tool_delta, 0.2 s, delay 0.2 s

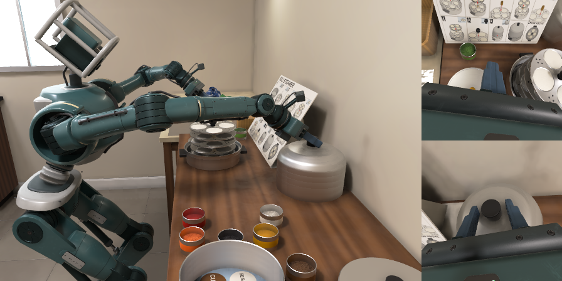R 300 340 942, 79 57 21, 25 1 -97, 50. L 3 317 1349, 76 64 -14, -18 0 -98, 0. Base. Camera 1315, -1 34 94, 100 2 0

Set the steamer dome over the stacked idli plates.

R500500500500499499472 L500500500 B500500500
